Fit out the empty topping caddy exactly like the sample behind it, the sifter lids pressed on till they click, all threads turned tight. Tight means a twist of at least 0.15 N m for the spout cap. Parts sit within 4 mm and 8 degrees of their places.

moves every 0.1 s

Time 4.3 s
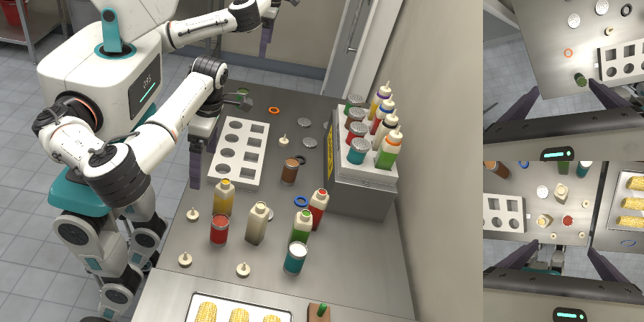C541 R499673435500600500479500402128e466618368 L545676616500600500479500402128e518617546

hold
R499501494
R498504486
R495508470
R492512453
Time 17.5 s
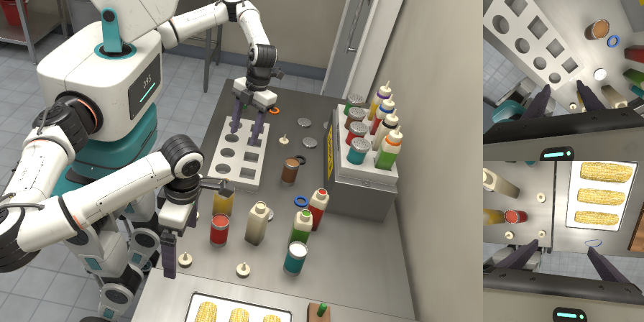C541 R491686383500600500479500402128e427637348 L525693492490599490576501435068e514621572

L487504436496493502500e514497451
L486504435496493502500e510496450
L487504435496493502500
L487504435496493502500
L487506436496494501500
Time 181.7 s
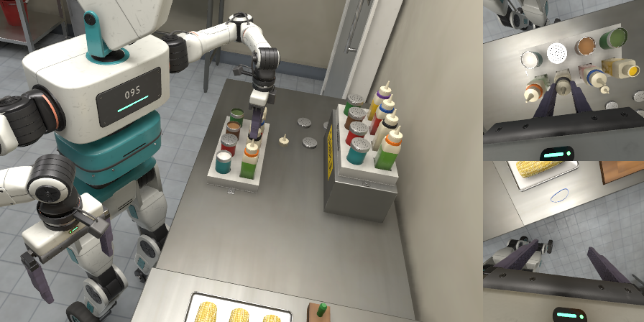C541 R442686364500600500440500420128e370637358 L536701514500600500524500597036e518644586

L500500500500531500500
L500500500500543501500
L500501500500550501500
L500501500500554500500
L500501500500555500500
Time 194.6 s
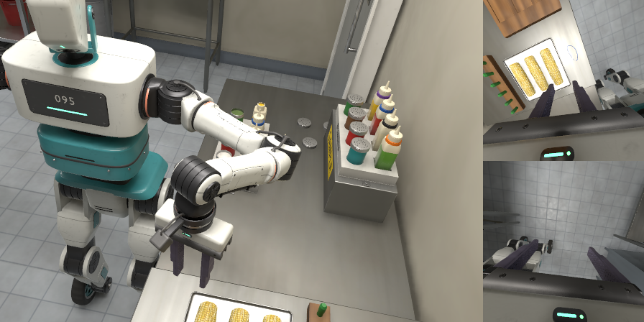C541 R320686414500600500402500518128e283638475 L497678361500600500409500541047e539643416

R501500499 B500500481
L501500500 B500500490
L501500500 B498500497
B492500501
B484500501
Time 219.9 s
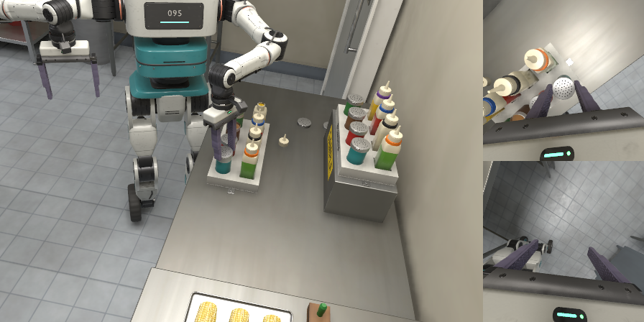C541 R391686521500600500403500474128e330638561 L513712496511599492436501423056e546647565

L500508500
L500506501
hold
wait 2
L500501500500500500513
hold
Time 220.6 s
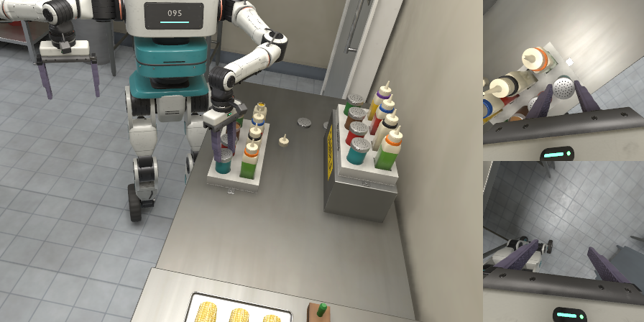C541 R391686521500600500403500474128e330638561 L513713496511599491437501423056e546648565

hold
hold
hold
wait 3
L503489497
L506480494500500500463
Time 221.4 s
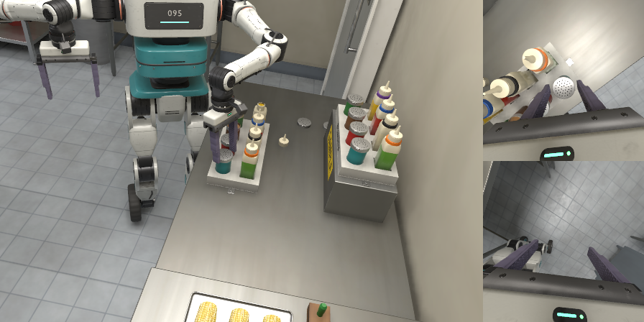C541 R391686521500600500403500474128e330638561 L514712496511599492436501423069e546648565

L505485496
hold
hold
hold
hold
hold
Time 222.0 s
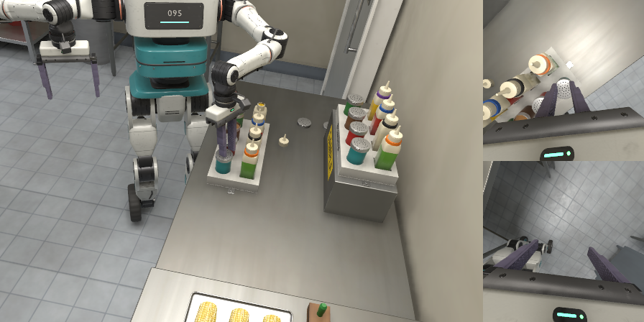C541 R391686521500600500403500474128e330638561 L515708495511599492436501423032e546646565

L500506500
L500511500
L500508500
hold
L500501500
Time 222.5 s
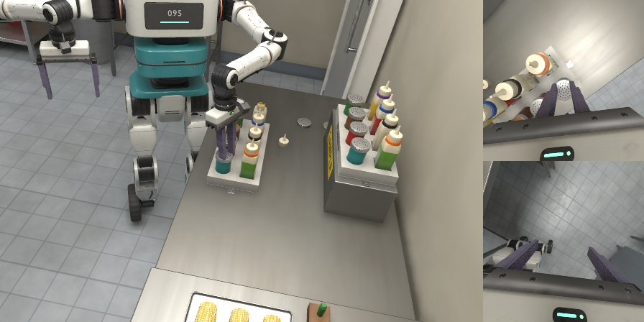C541 R391686521500600500403500474128e330638561 L515711495511599491437501423032e546647565

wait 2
L500505500
L500509500
L500512500500500500500
L500514500
L500515500
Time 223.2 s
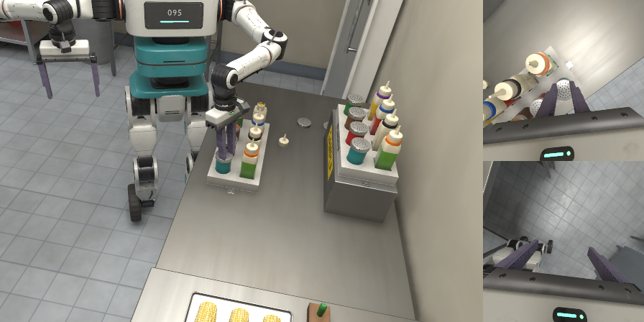C541 R391686522500600500403500474128e330638561 L515711495511599491437500423032e546647565

hold
hold
L500499500
L501482501500500500540
L503460502499500500540
L506447507500501500540
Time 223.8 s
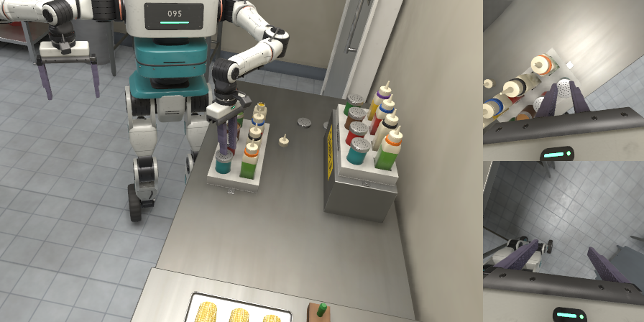C541 R391686521500600500403500474128e330638561 L515703495511599491437500423032e547643565

L513448515501501501540
L520456522501501501540
L528468531501501501522
L535479538502501501500e538487529
L539491543502501501500e543492538
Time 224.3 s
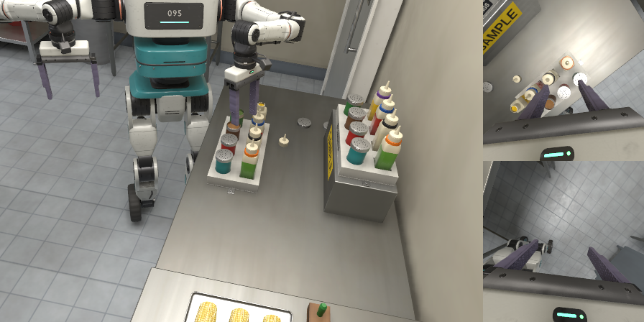C541 R391686521500600500403500474128e330638561 L527682509510599491435500424075e561633576

L541501546502502502500
L542508547503502502500
L542512546503502502500
L541516545503502501500
L540519545503502501500
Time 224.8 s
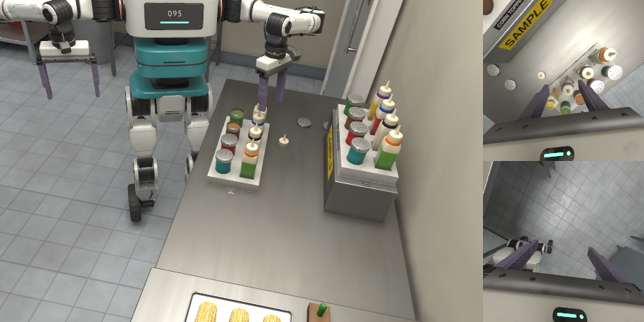C541 R391686521500600500403500474128e330638561 L547685532506600493432499427075e582637602

L540521545503502502500
L540522544503502502500
L538524543
L538526542502501501500
L537528542502502502500
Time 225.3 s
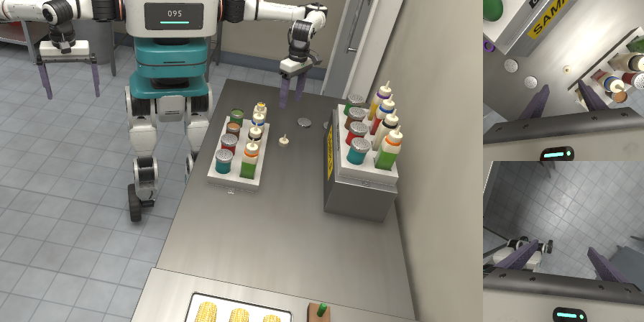C541 R391686521500600500403500474128e330638561 L571698559503600496430500429075e589644632

L537530541502502501500
L536531540502501501500
L535533538502501501500
L531537534
L525540528501501500500
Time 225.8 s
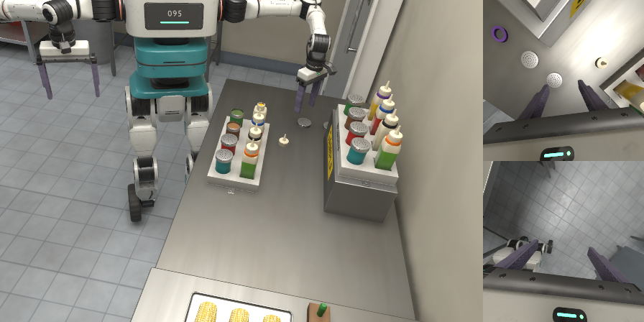C541 R391686521500600500403500474128e330638561 L589717580500600499428500431075e586644656

L515534517
L506525506
L502514501
L500506500
L499502500
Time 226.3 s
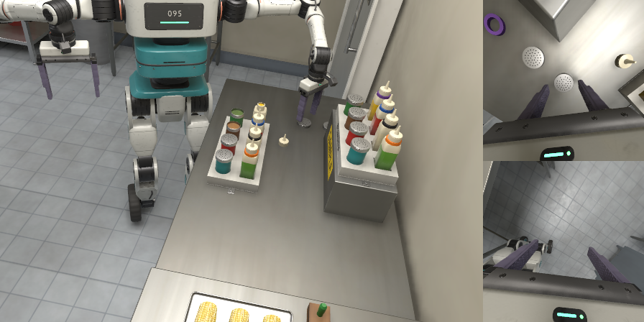C541 R391686521500600500403500474128e330638561 L593729585500600500427500431075e586644658

hold
hold
hold
L500511499
L500520499501500501500
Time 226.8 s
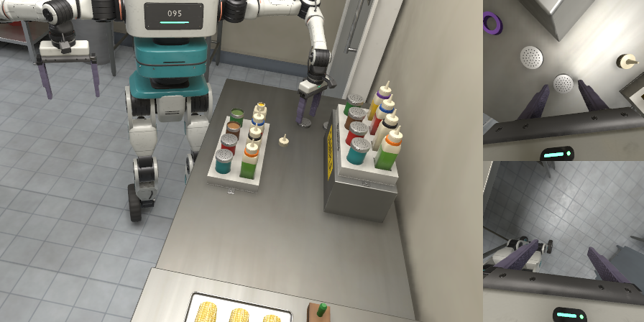C541 R391686521500600500403500474128e330638561 L593732585500600500427500431075e586644657

L500519500
L500513500500500500460
L500507500499500500460
L500503500500500500460
hold
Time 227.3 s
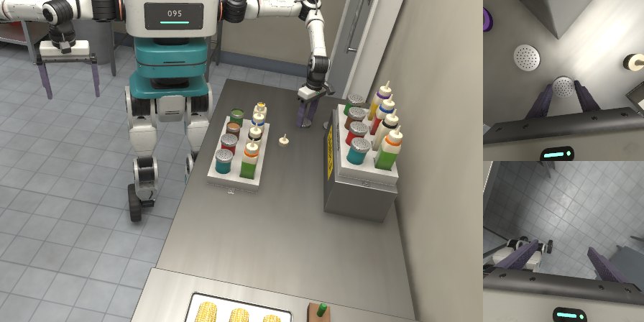C541 R391686521500600500403500474128e330638561 L593737585500600501427500431056e587645655

L500500500500500500460
L500500500500500500490
L500500500500500500490
L500500500500500500490
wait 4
L500491500
L499480499
L497463498
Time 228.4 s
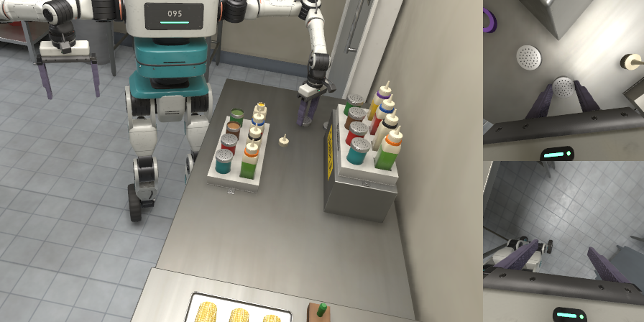C541 R391686521500600500403500474128e330638561 L593733585500600500427500432055e586645656

L493448496
L485442492
L478443487
L468450480
L459458475
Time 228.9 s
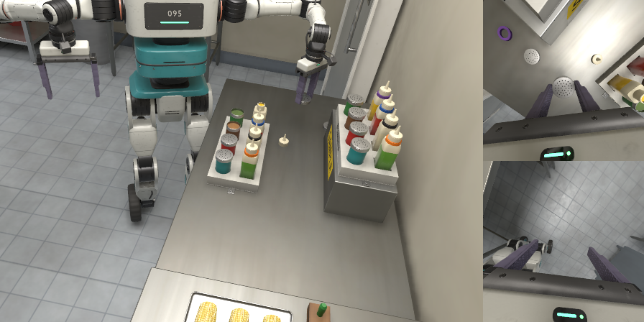C541 R391686521500600500403500474128e330638561 L583704579500600500427500431055e587644653

L452468471e507499457
Re499497502 L448477469e504495451
L446485467e500495446
L445490467e496495444
L445496467
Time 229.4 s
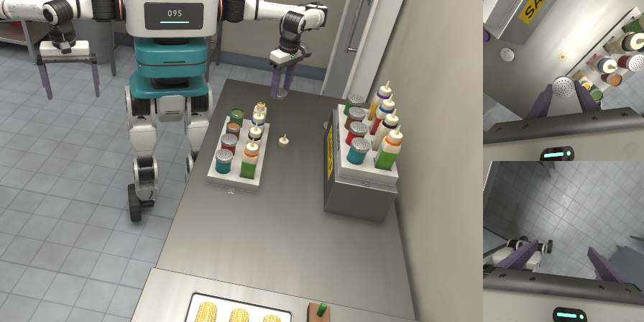C541 R391686521500600500403500474128e330637561 L556692561500600501427501431055e589642625

L445502467
L445509467
L446514467
L451523470
L458530474
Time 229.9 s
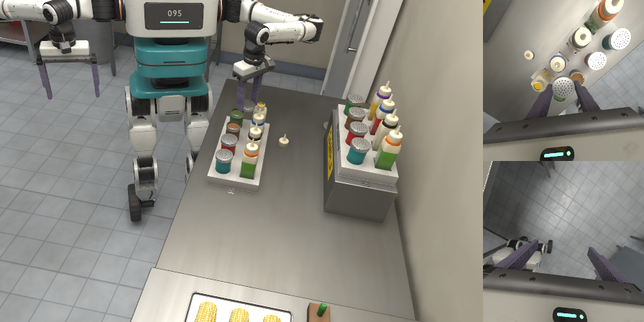C541 R391686521500600500403500474128e330637561 L527698543500600501427501431055e578643595

L474530484e486508479
Re500500500 L489525493e495507493
L498516498
L500508500499500500500
hold
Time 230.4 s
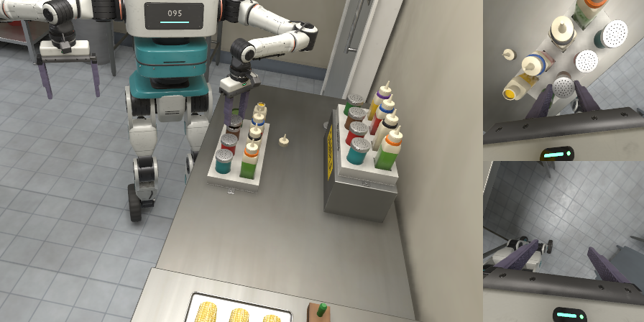C541 R391686521500600500403500474128e330637561 L519709538500600500427500431055e574647589

hold
hold
hold
hold
L500503499
L501507499
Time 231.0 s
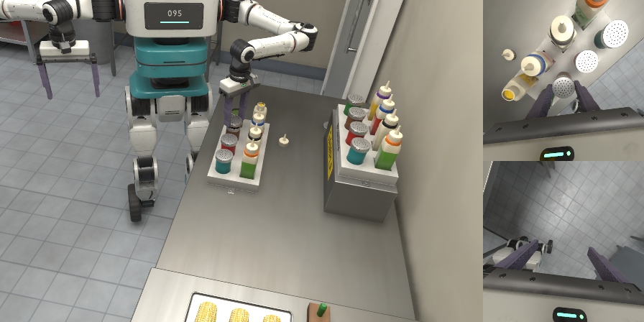C541 R391686521500600500403500474128e330637561 L519710538500600500427500431055e574647589

L500509500
L500509500
L500509500
L500508500
L500508500
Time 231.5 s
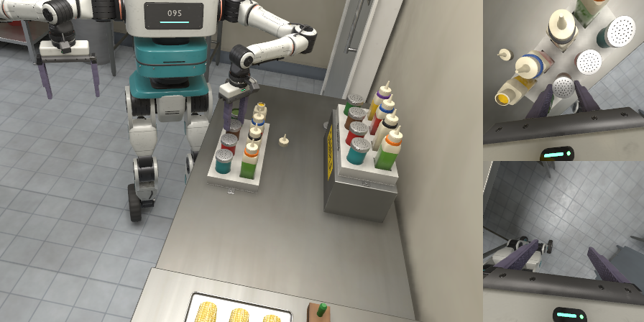C541 R391686521500600500403500474128e330637561 L519714538500600500427500431055e574649589

hold
hold
L500502500500500500513
hold
hold
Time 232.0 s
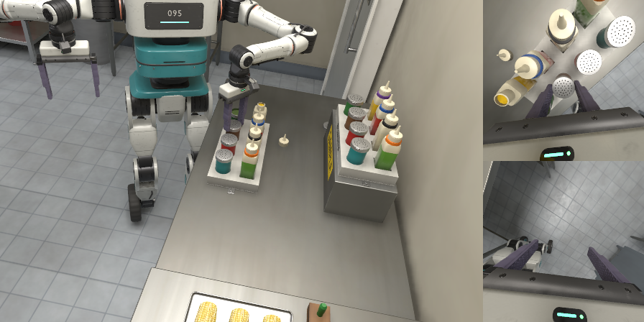C541 R391686521500600500403500474128e330637561 L519714538500600499427500431055e574650589

hold
hold
hold
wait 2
L501488501
L501479501500500500463
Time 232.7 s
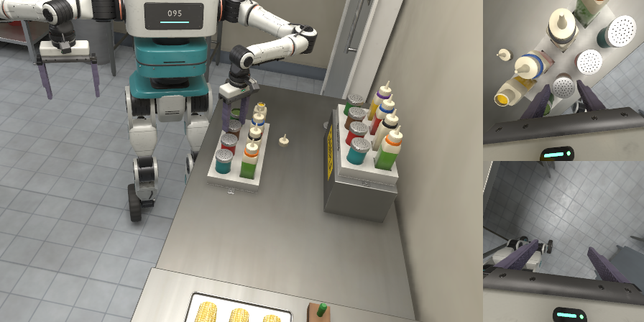C541 R391686521500600500403500474128e330637561 L519713538500600500427500431068e575649589

L500485500
L500495500
hold
hold
hold
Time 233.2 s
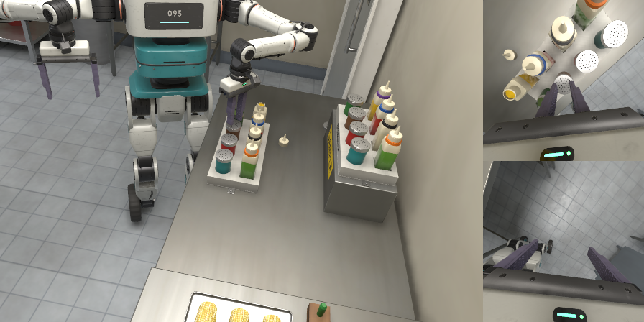C541 R391686521500600500403500474128e330637561 L520709539500600500427500431031e575647589

L500501500
L500506500
L500511500
L500508500
L500503500
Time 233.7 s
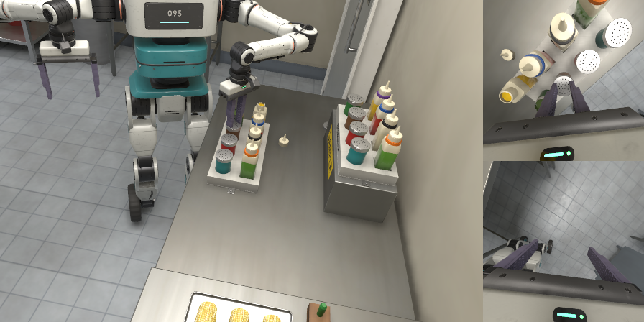C541 R391686521500600500403500474128e330637561 L519712538500600500427500431031e575649589

hold
hold
L500505500
L500509500
L500512500
L500514500
L500514500
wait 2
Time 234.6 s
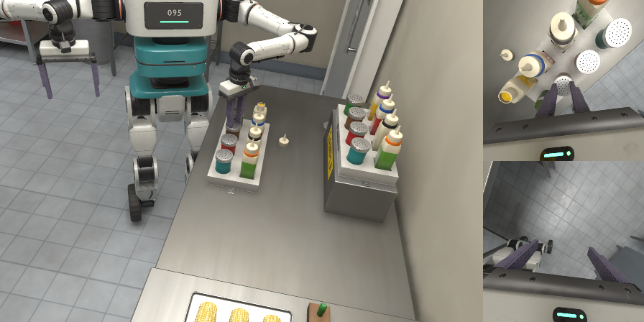C541 R390686522500600500403500474128e330637561 L519712538500600499427500431032e574649589

L501497501
L502480502500499500540
L508461506499494500540
L516454514500488500540
L529464525500484500540
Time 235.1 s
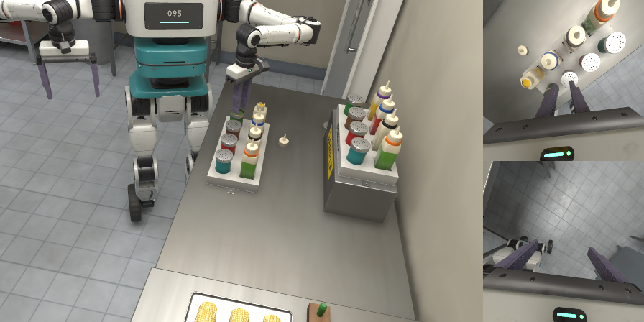C541 R391686521500600500403500474128e330637561 L525696543500600499436500423035e577643593

L541479534500481500540
L548493540501478500529
L551503542501475500500
L553510540501473500500
L555512537501471500500
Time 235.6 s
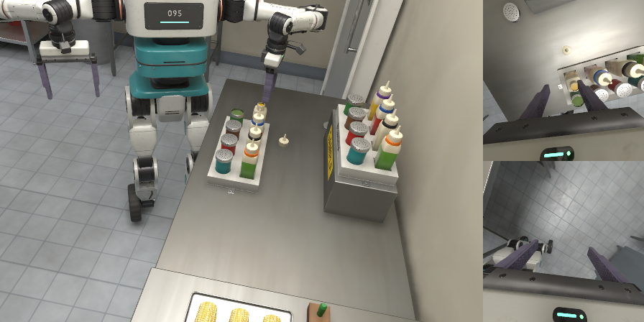C541 R391686521500600500403500474128e330637561 L549695563500600499472499404071e589643625

L557512533501470500500
L559512528501470500500
L562512522501470500500
L564512517501471499500
L565513512500471499500
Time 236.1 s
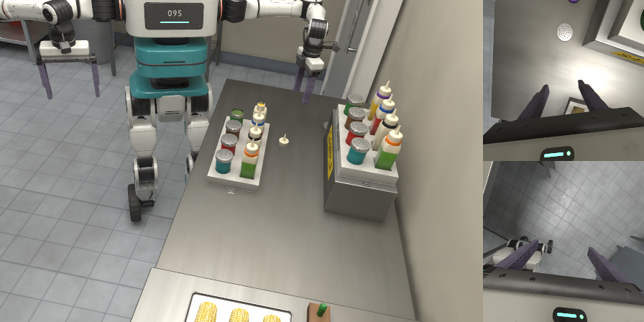C541 R391686521500600500403500474128e330637562 L585702578499600500534500406075e587644652

L564514508500472499500
L564519506500474499500
L561526504500477499500
L550536503500480499500
L538544502500483499500
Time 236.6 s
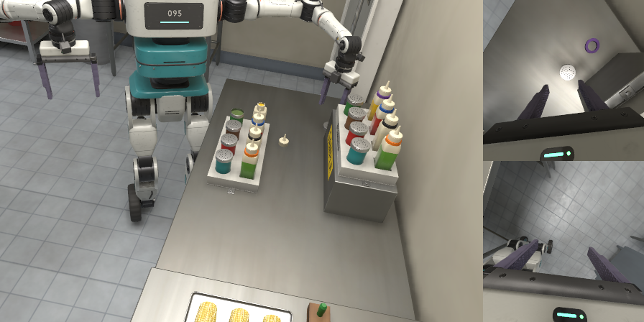C541 R391686521500600500403500474128e330637561 L616717582498600500572501430075e587645652

L523541500500488498500
L509532499499494498500
L501519499499498499500
L499508499
L499503498
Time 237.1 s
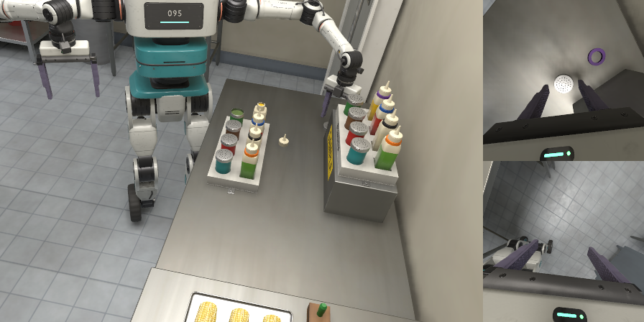C541 R391686521500600500403500474128e330637561 L620729583500600500578500437075e588646649

hold
hold
hold
hold
L499511500
L499521499
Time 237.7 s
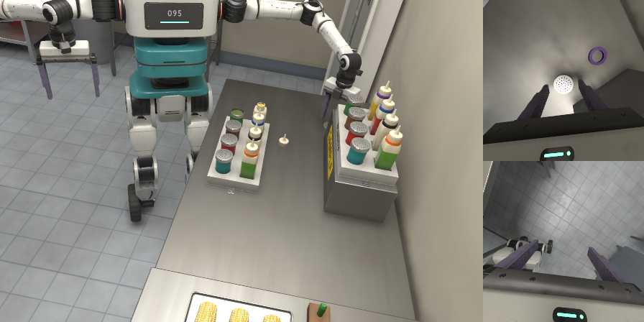C541 R391686521500600500403500474128e330637561 L620732582500600500578500437075e588647648

L499520499
L500512500500500499460
L500506501500500499460
L500503500500500500460
L500502499500500500460
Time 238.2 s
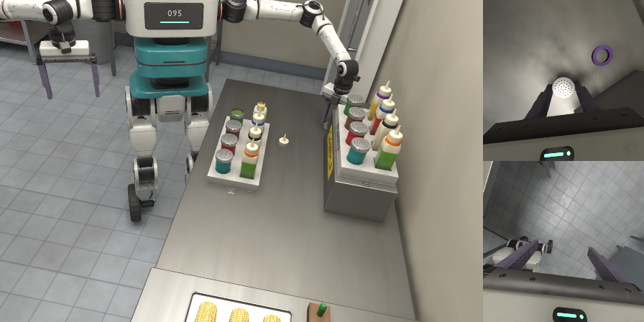C541 R391686521500600500403500474128e330637561 L620737582500600500578500437056e588648647

L500501500500500500490
L500501500500500500490
L500501500500500500490
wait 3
L497492499
L492481498
L478469496500501500500
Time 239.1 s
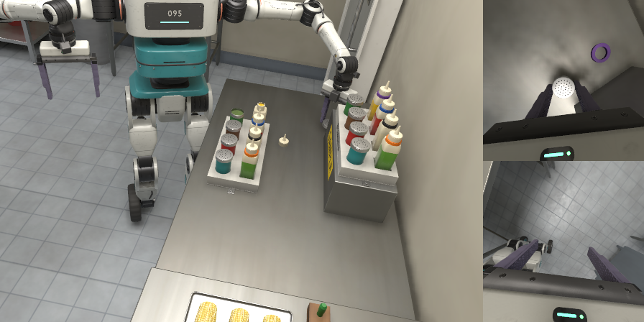C541 R391686521500600500403500474128e330637561 L617731581501600500578499437056e588647648

L463462493
L453460490501502501500
L448462489501502501500
L445464488501502501500
L444465488500502501500
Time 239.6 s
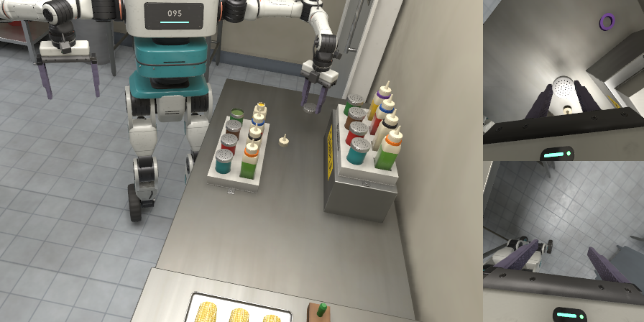C541 R391686521500600500403500474128e330637561 L590710575501600500575499434056e588645651

L442467488500502501500
L441469487501503501500
L440473487501503501500
L438477487500503501500e502499460
L436481486500502501500e500498454
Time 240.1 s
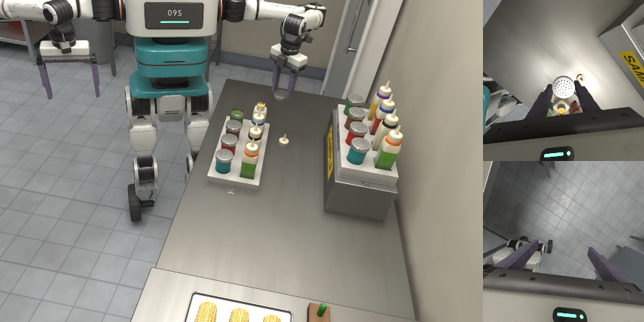C541 R391686521500600500403500474128e330637561 L558695568501600500572499431056e589645636

L436486486500502501500e496499448
L436494486501503501500e492499444
L438503487
L448519489500502501500
L462532492
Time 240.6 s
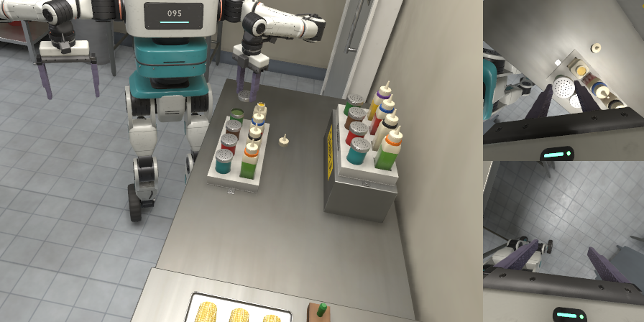C541 R391686521500600500403500474128e330637561 L528696561501600501570499428056e584646607

L479534496
L492529498
L498518500
L500508500
L501503500
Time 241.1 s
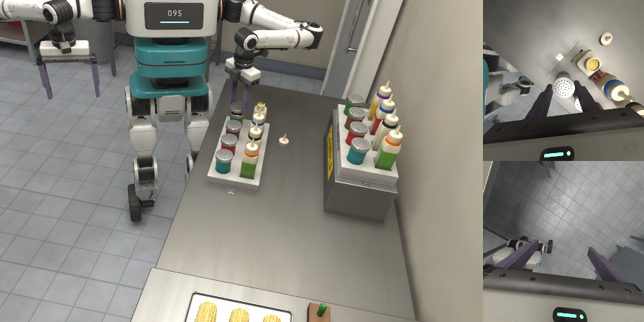C541 R391686521500600500403500474128e330637561 L523709560500600500569500428056e582652603

hold
hold
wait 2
L500503500
L499506500
L499508500
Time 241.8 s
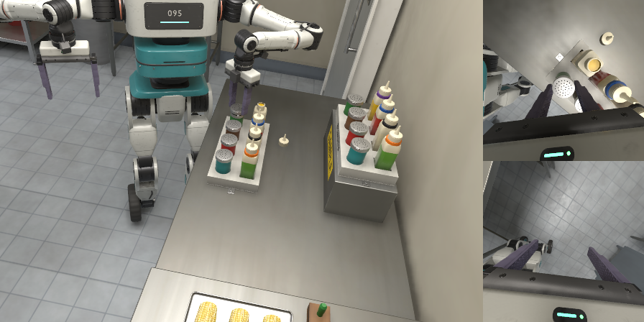C541 R391686521500600500403500474128e330637561 L523711560500600500569500428056e582652604

L500508500
L500509500
L500508500
L500506500
hold
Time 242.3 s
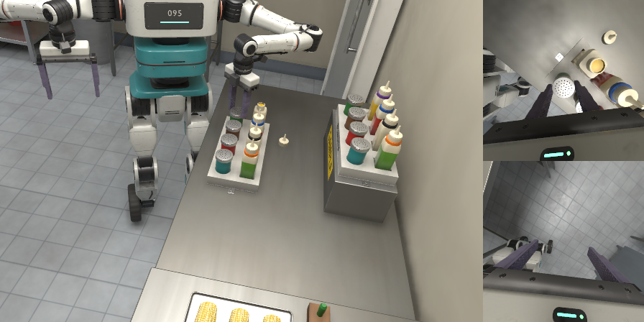C541 R391686521500600500403500474128e330637561 L522714560500600500569500428056e582654604

hold
L500502500500500500513
hold
hold
hold
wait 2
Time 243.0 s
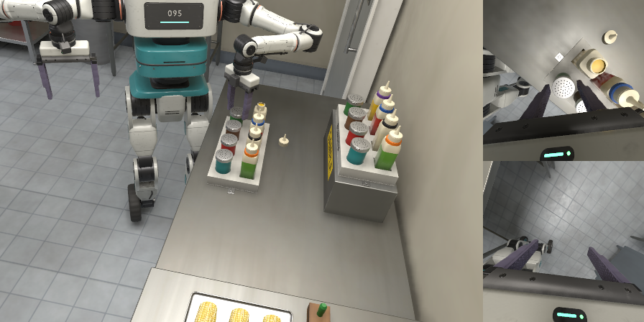C541 R391686521500600500403500474128e330637561 L522715560500600500569500428069e582654604

L501489500
L501479501500500500463
L501485501
L500495500
hold
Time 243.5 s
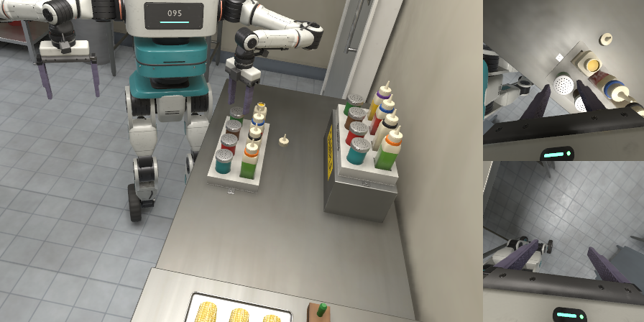C541 R391686521500600500403500474128e330637561 L523709560500600500569500428058e582652604

hold
hold
L500501500
L500506500
L500511500
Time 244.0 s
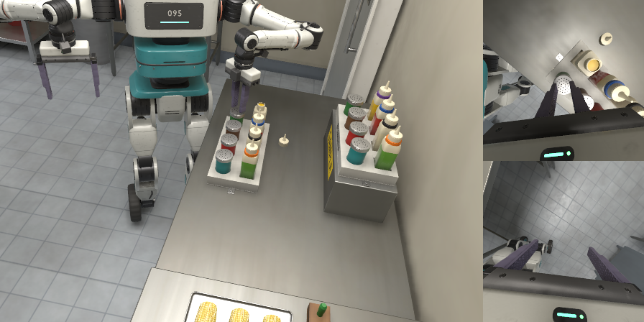C541 R391686521500600500403500474128e330637561 L523710560500600500569500428032e582652604

L500508500
hold
hold
L500506500
L500509500
L500512500
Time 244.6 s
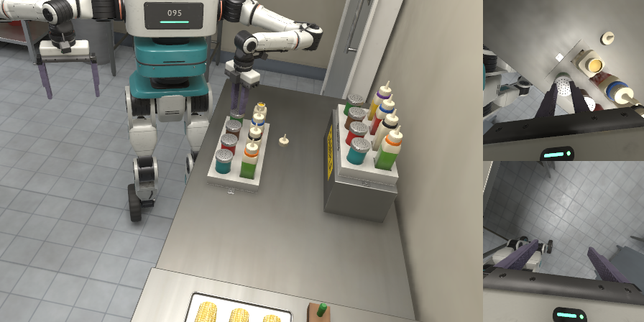C541 R391686521500600500403500474128e330637561 L523712560500600500569499428032e582653604

L500514500
L501514500
hold
hold
L501498501
L502481501501500500531e501489499
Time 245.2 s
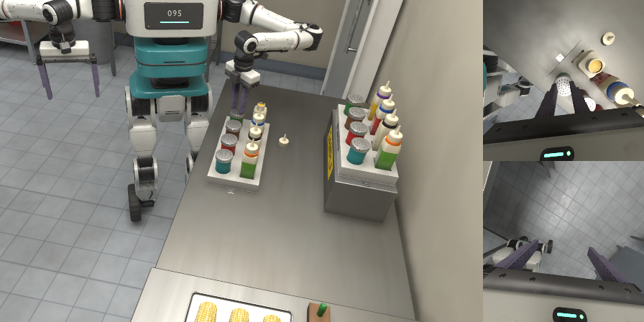C541 R391687521500600500403500474128e330638562 L523711560500600501569500428032e582653604

L509463500499496500500e504480505
L519454503499492501500
L535461505499489501500
L550473506499487501500
L559485508499485501500
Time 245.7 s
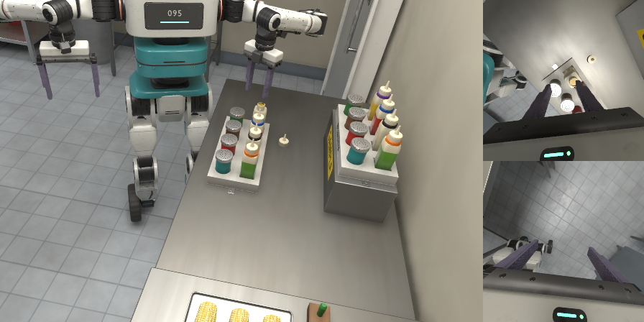C541 R391686521500600500403500474128e330637561 L541691562498600498581500442063e587645617

L562495509499484501500
L564503509499482500500
L564507508499481500500
L564510508498480500500
L563513508498479500500
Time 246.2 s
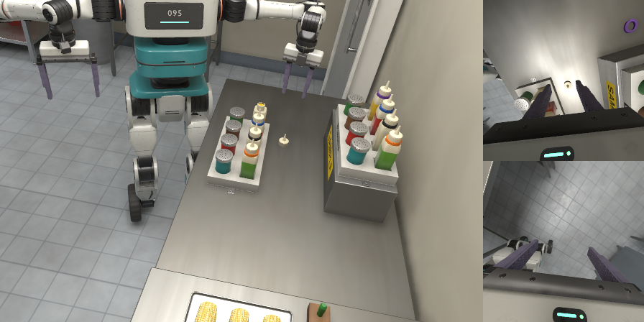C541 R391686521500600500403500474128e330637562 L576694568497600495597501474063e589644642

L563516508498479499500
L562518507498479499500
L562520507497479499500
L561523507497479499500
L560525507498480499500
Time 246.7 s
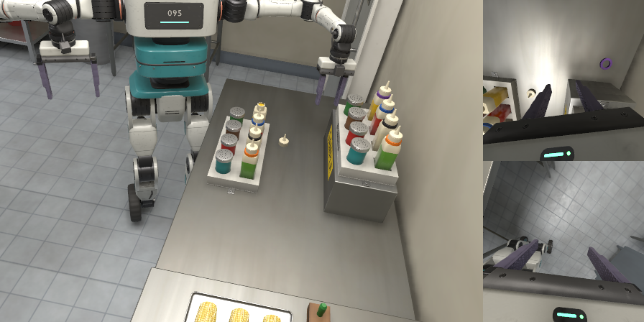C541 R391686521500600500403500474128e330637562 L610705573500600490599501514063e588644651

L560527507498482498500
L559528507498483498500
L558528506498484498500
L557529505498486498500
L552531505499488498500
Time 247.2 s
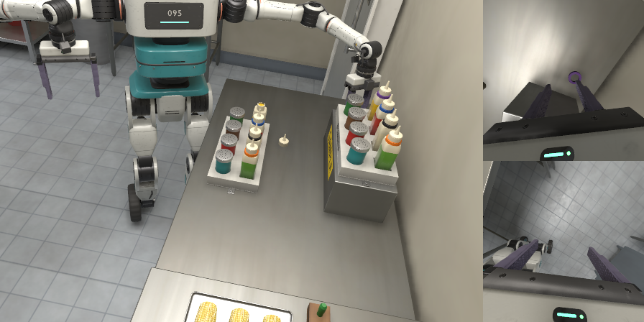C541 R391686521500600500403500474128e330637562 L642720578505599488590501543063e589647644

L536528503500492498500e501507477
L519523501500496498500
L507513498
L501508499
hold
